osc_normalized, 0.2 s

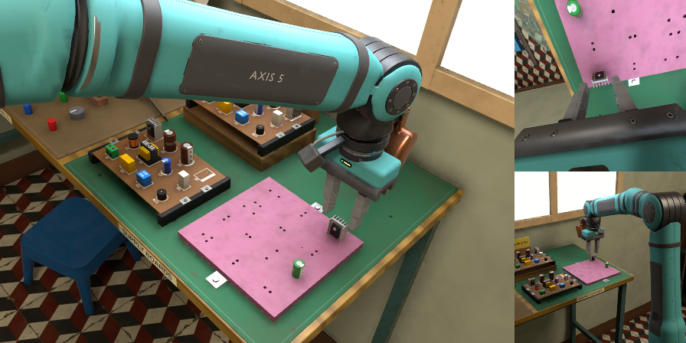R 704 -131 52, 0 0 -100, -3 100 0, 39. Camera 219 -410 561, 56 53 -63, 73 -68 7

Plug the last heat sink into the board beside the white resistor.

[-0.008, 0.009, -0.071, 0.000, 0.000, 0.000, 0.30]
